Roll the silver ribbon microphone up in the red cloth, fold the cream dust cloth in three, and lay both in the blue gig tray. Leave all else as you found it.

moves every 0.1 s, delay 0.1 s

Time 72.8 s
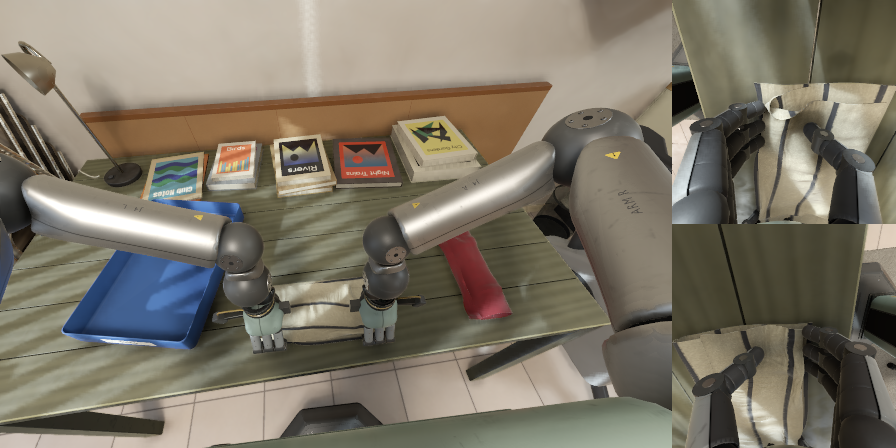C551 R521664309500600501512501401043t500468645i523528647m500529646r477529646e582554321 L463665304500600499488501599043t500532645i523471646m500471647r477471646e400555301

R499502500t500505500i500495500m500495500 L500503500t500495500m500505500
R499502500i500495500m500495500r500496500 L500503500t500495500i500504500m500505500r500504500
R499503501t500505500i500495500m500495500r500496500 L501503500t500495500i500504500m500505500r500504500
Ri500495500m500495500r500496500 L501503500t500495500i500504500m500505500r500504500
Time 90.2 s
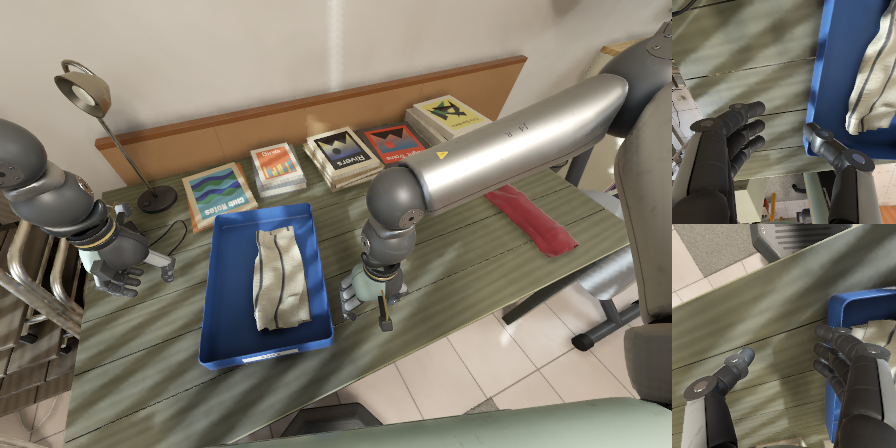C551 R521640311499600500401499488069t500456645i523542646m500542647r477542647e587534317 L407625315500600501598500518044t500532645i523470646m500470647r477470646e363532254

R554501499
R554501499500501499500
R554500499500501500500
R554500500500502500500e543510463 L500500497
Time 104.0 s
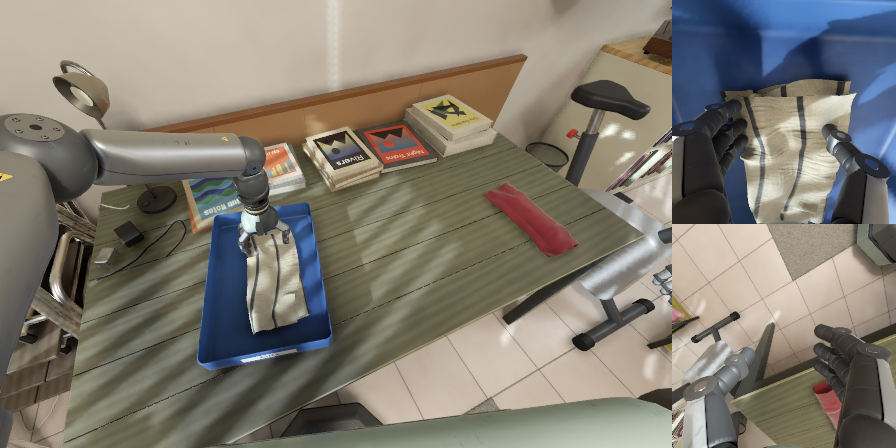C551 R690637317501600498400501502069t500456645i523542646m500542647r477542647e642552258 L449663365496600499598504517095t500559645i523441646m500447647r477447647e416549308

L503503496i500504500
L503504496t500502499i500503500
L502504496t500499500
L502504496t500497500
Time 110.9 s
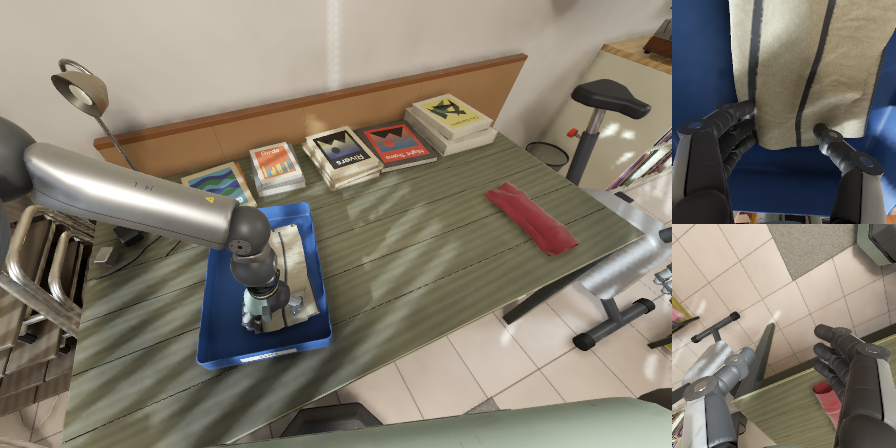C551 R690637317501600498400501502069t500456645i523542646m500542647r477542647e642552258 L463662312498600500598502518071t500545645i523457646m500457647r477457647e406545304

L497503498t500507499
L497503497
L497502497
L497502498
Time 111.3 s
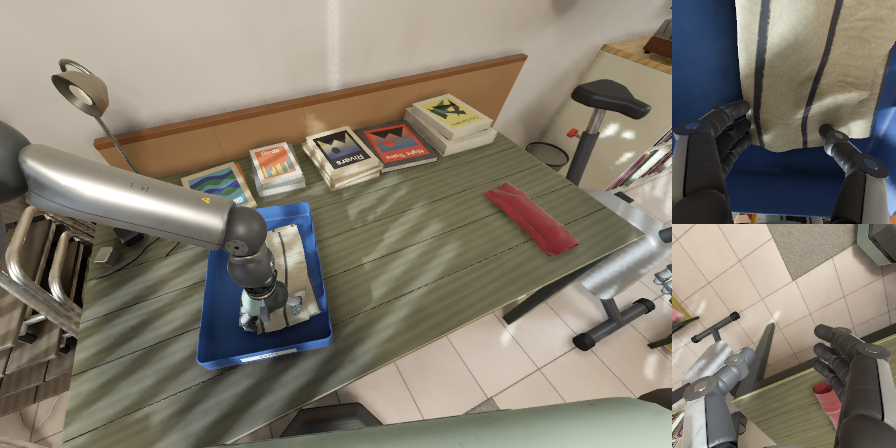C551 R690637317501600498400501502069t500456645i523542646m500542647r477542647e642552259 L462662312498600500598502518081t500552644i523453646m500453647r477453647e404545303

L497502498t500501500
hold
Lt500498501
L499502498t500497501
Lt500496501
L499499498500500500500
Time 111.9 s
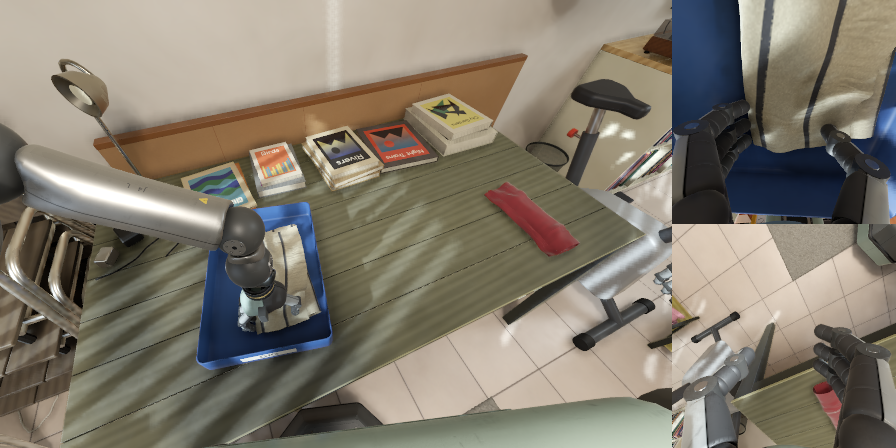C551 R690637317501600498400501502069t500456645i523542646m500542647r477542647e642552259 L461662312498600500598502518082t500553645i523453646m500453647r477453647e404545303

L499495498t500496500
L499490498t500496500
L499479498t500498500
L499469498
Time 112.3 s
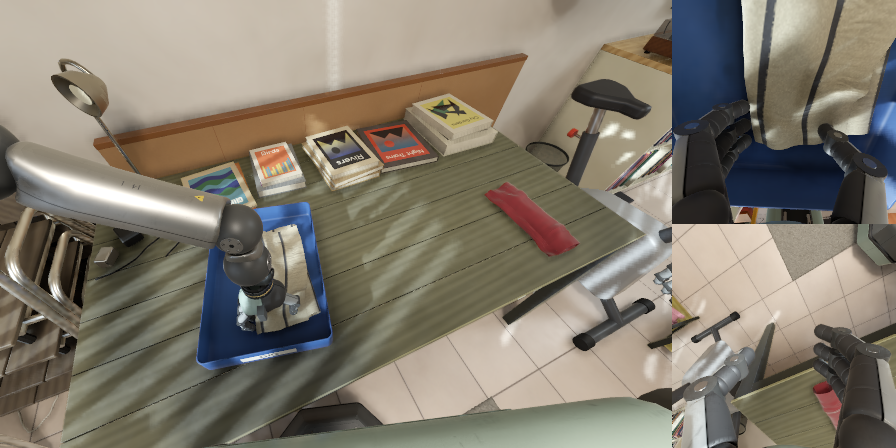C551 R690637317501600498400501502069t500456645i523542646m500542647r477542647e642552258 L461658312498600500598502518078t500549645i523453646m500453647r477453647e402542302

L497465498
L493465498
L482470499500500499500
L470476499
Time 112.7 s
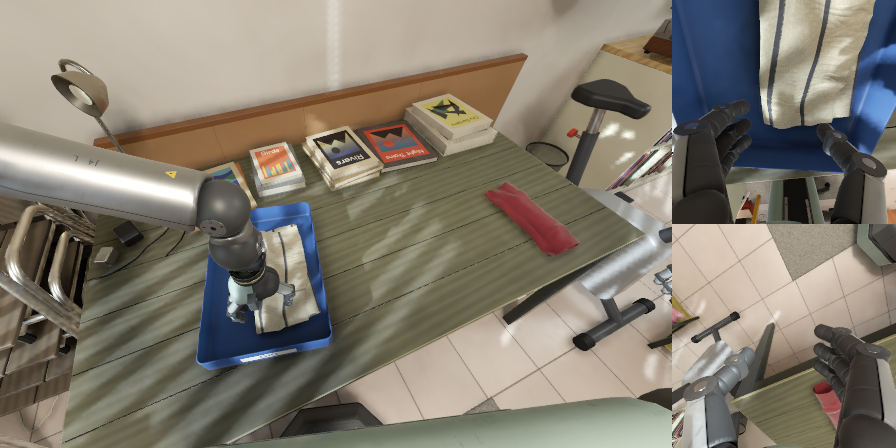C551 R690637317501600498400501502069t500456645i523542646m500542647r477542647e642552258 L459643312499600500598501518077t500548645i523453646m500453647r477453647e395532296

L457481499e469491474
L451484500e469492471
L450485501
L449485500
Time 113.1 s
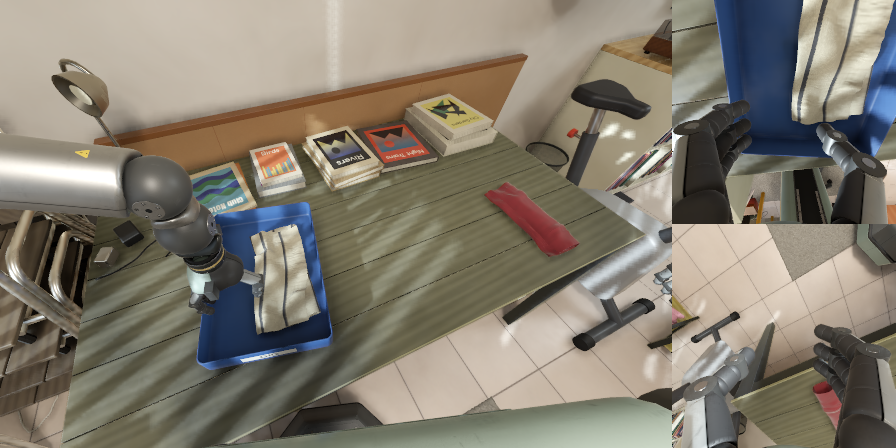C551 R690637317501600498400501502069t500456645i523542646m500542647r477542647e642552259 L444636312500600500598500518077t500548645i523453646m500453647r477453647e383528284

L448485500499500501500
L449486500
L451486500
L454487500e491501484
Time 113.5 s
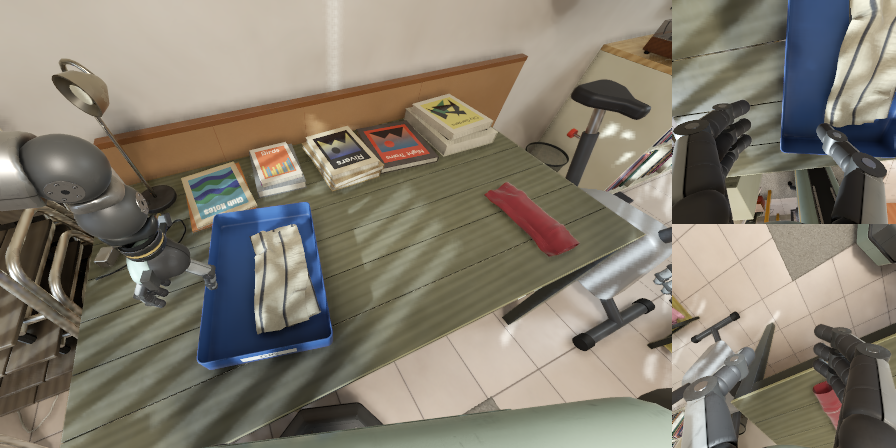C551 R690637317501600498400501502069t500456645i523542646m500542647r477542647e642552259 L422629313500600499598500518077t500548645i523453646m500453647r477453647e368529266

L465490499
L478494499
L489497498
hold
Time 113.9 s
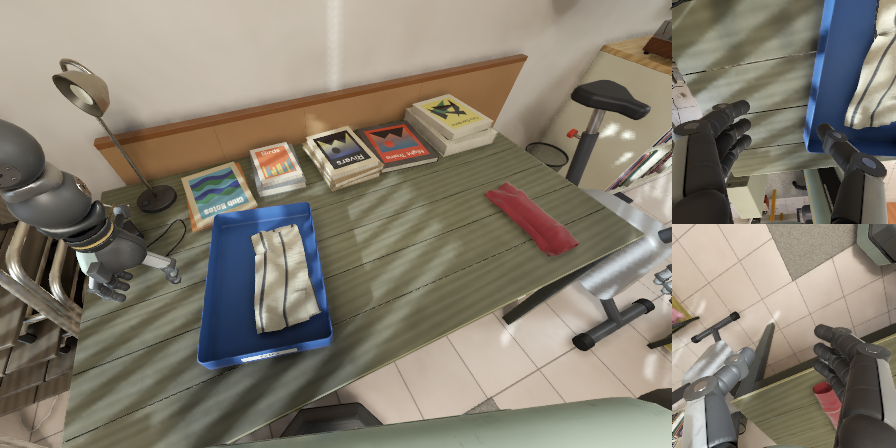C551 R690637317501600498400501502069t500456645i523542646m500542647r477542647e643552259 L406624314500600500598500518077t500548645i523453646m500453647r477453647e362531254

hold
hold
B500499504
B501494516
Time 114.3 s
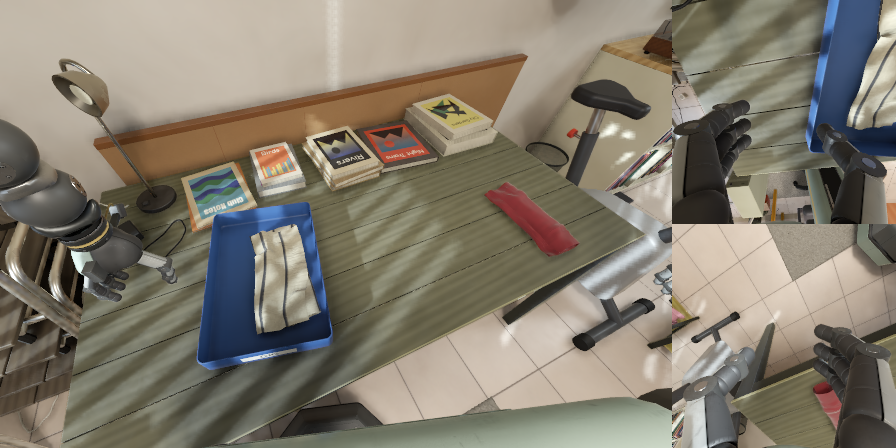C551 R690637317501600498400501502069t500456645i523542646m500542647r477542647e642552259 L406624314500600499598500518077t500548645i523453646m500453647r477453647e362531254

B502488532
B503482547
B504478558
B505474566
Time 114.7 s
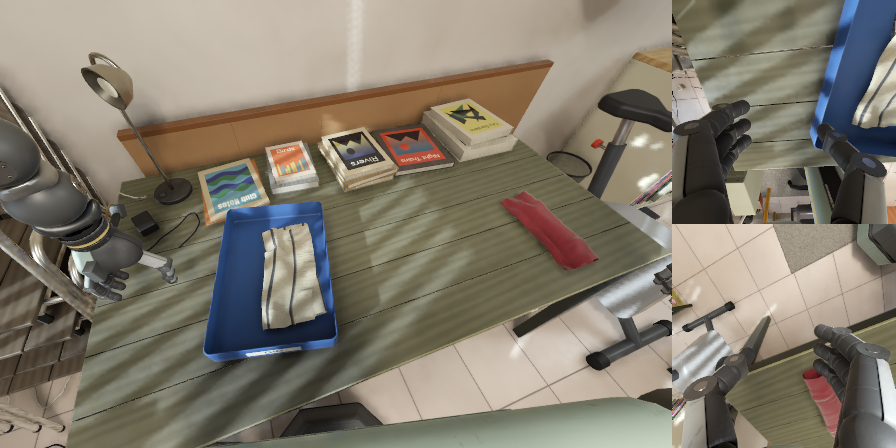C551 R690637317501600498400501502069t500456645i523542646m500542647r477542647e643552259 L406624314500600499598500518077t500548645i523453646m500453647r477453647e363531254

B505474567
R498498496 B505476565
B504479558
B503483547
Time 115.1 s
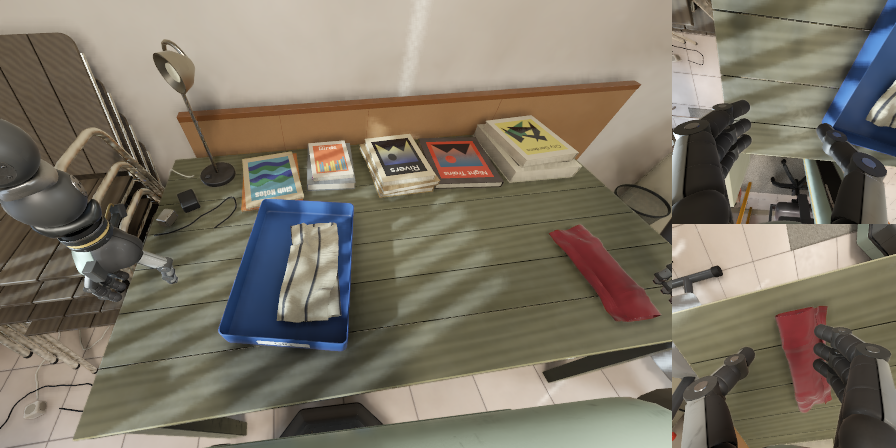C551 R690637317501600498400501502069t500456645i523542646m500542647r477542647e642552259 L406624314499600499598501518077t500548645i523453646m500453647r477453647e362531254

B502488532
B501494516
hold
hold
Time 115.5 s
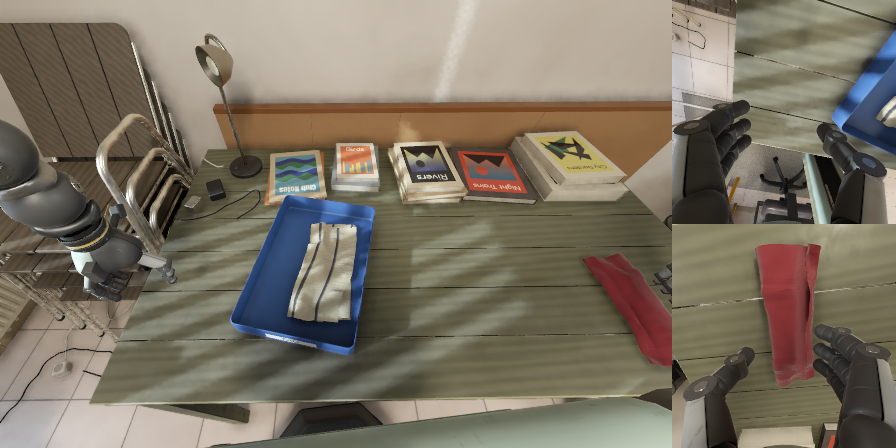C551 R690637317501600497400501502069t500456645i523542646m500542647r477542647e642552259 L406624314500600500598500518077t500548645i523453646m500453647r477453647e362531254

hold
hold
hold
R498503498 L500501498
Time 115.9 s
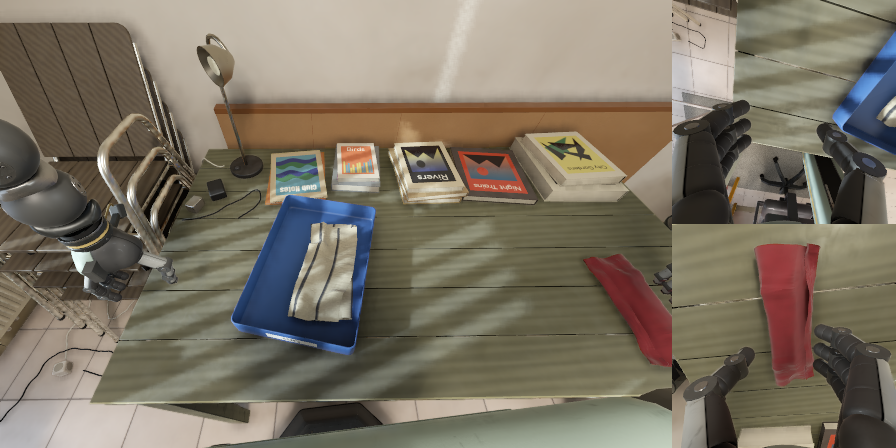C551 R690637317501600498400501502069t500456645i523542646m500542647r477542647e643552259 L406624314500600500598500518077t500548645i523453646m500453647r477453647e362531254

R497508500501500500500t500496500i500504500m500504500r500504500
R496515503t500494500i500506500m500506500r500506500
R496521505501500500500t500495500i500505500m500505500r500505500
R496525505502499501500
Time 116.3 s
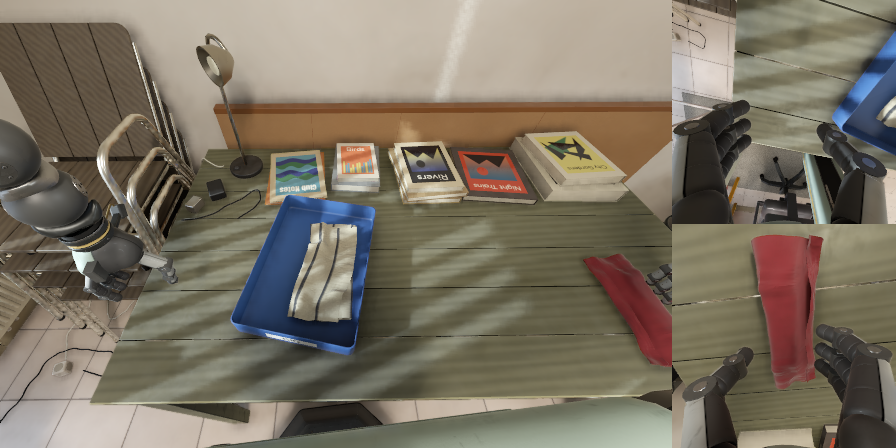C551 R690642319501600498400501502076t500453645i523546647m500546647r477546647e641553263 L406624314500600500598500518077t500548645i523453646m500453647r477453647e362531254

R496525502 L499500498
R497524499
R497522498t500503500i500498500m500499500r500498500
R498519497t500506500i500494500m500495500r500495500
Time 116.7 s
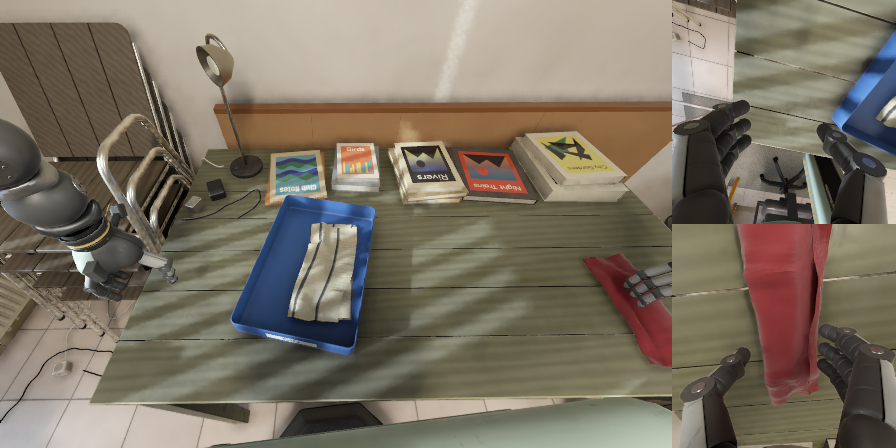C551 R689654321500600500400500501079t500451645i523548647m500548647r477548647e640556266 L406624314500600500598500518077t500548645i523453646m500453647r477453647e362531254

R498517497i500491500m500492500r500491500
R498511497i500495500m500490500r500495500
R497506497i500495500m500495500r500495500
R498501496t500504500i500496500m500496500r500496500
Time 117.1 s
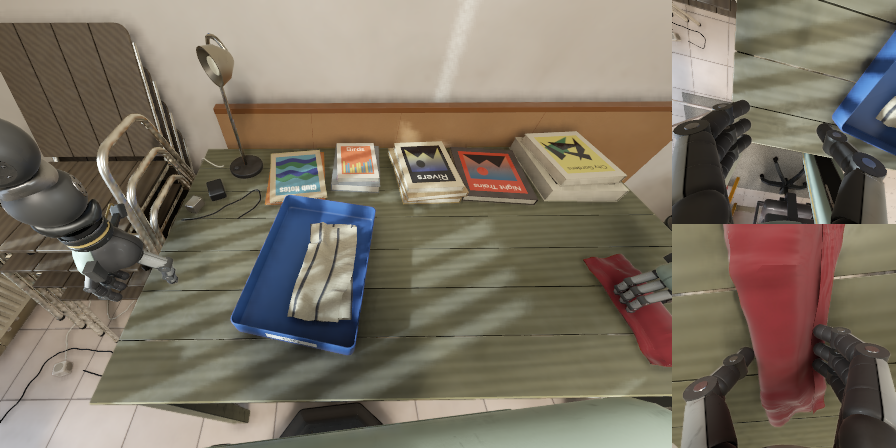C551 R689661321500600500400500501067t500456645i523541647m500541647r477541647e639558268 L406624314500600500598500518077t500548645i523453646m500453647r477453647e362531254

Rt500505500
R498498496t500501500i500499500m500499500r500499500
Rt500506500i500497500m500496500r500497500
Rt500514498i500492499m500491499r500492499
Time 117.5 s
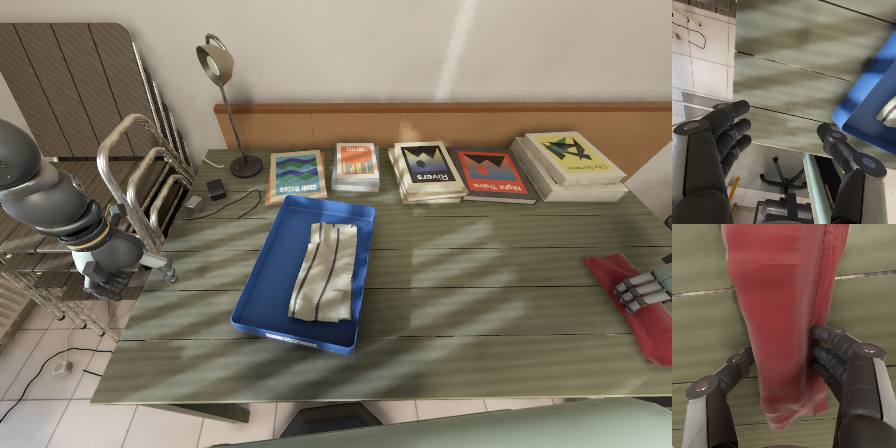C551 R689662321500600500400500501060t500459645i523538647m500537647r477538647e639558268 L406624314500600500598500518077t500548645i523453646m500453647r477453647e362531254

Rt500522495i500487498m500487498r500488498
Rt500522495i500487498m500487498r500487498
Rt500519495i500488498m500488498r500487498
Ri500488498m500487497
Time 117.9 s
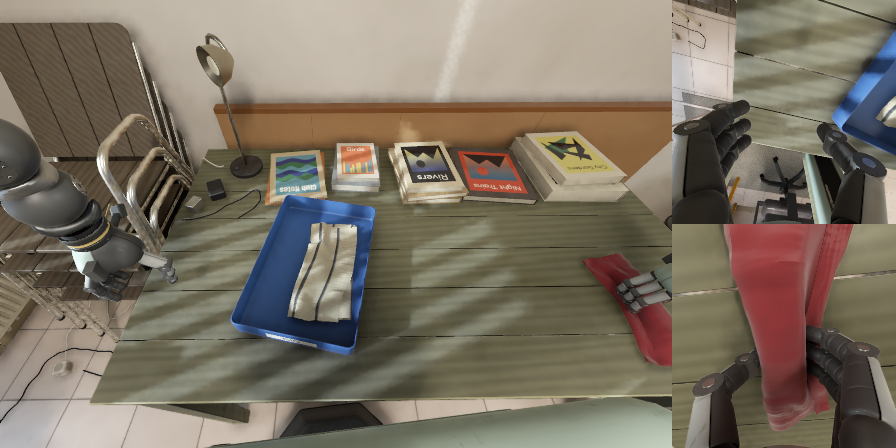C551 R689662321500600500400500501041t500471643i523529645m500530646r477530646e639558268 L406624314500600499598500518077t500548645i523453646m500453647r477453647e362531254

Rt500519495m500487498r500488498
Rr500488498
hold
Ri500489498
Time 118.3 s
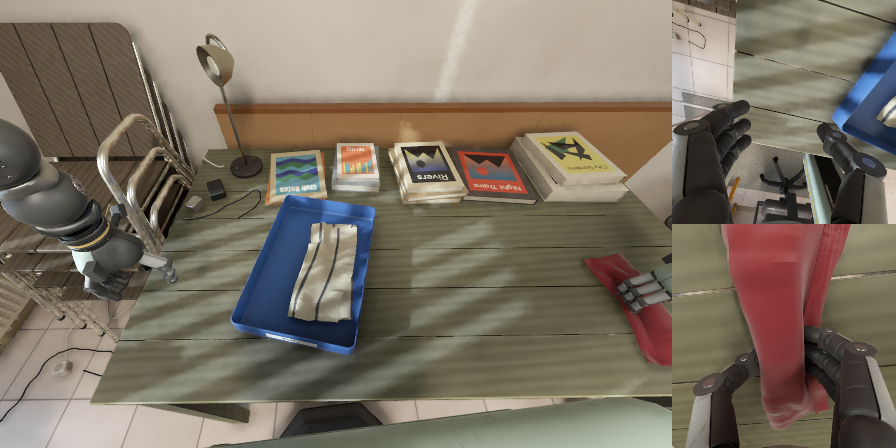C551 R689662321500600500400500501041t500469644i523527646m500528646r477528646e639558268 L406624314500600500598500518077t500548645i523453646m500453647r477453647e362531254

Rt500521494r500488498
R497497497
Rm500488497
hold
hold
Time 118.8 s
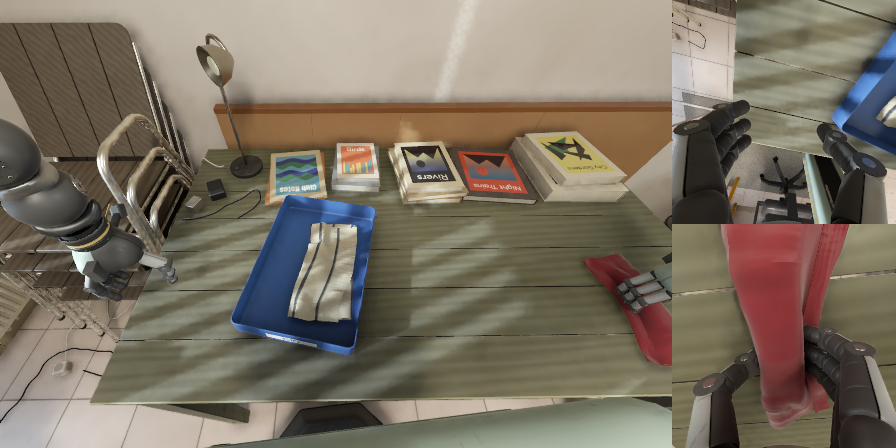C551 R689661321500600500400500501041t500469644i523527646m500527646r477528646e639558268 L406624314500600499598500518077t500548645i523453646m500453647r477453647e362531254

R497494497
R495489497
R490483498
R483477498500501499500
